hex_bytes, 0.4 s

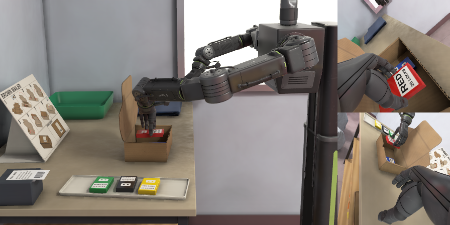R 97 464 2097, -3 100 -4, -66 -5 -75, 62, tips 13 2 104, 17 76 106, 3 77 105, -11 77 102, -23 78 90. L -74 523 1765, 1 100 0, -4 0 -100, 50, tips 11 -5 104, 18 -67 105, 3 -67 105, -11 -68 102, -23 -64 91. Base. Camera 1425, 0 25 97, 100 2 0

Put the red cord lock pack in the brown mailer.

8068037FD8008008003B58008008008008008008008008008008008008008008008027E880E80080280E909800800800800800800800800800800800800800800800800800800
